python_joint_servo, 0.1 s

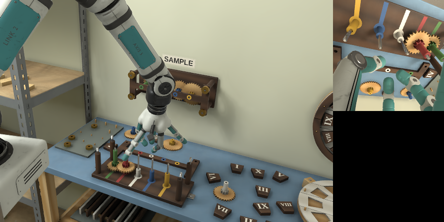R joints 47 29 114 19 37 -101, 433 -323 149, 17 11 -98, 76 61 20, 25, tips 0 -21 147, 112 -37 130, 12 16 146, -12 17 146, -111 -36 131. Torso joints 778. Base. Camera -422 -462 688, 90 10 -43, 14 -99 6
arm.servo_j([0.816, 0.508, 1.985, 0.337, 0.641, -1.760])
arm.gripper.move(0.025)
arm.move_thumb(0.000, -0.021, 0.147)
arm.move_index(0.112, -0.037, 0.130)
arm.move_middle(0.012, 0.016, 0.146)
arm.move_ring(-0.012, 0.017, 0.146)
arm.move_little(-0.111, -0.036, 0.131)
torso.move(0.778)
base.move(0.000, 0.000, 0.000)

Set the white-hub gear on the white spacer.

arm.servo_j([0.873, 0.579, 1.859, 0.264, 0.698, -1.616])
arm.move_thumb(0.000, -0.020, 0.147)
arm.move_index(0.113, -0.036, 0.130)
arm.move_middle(0.011, 0.016, 0.146)
arm.move_little(-0.113, -0.036, 0.129)
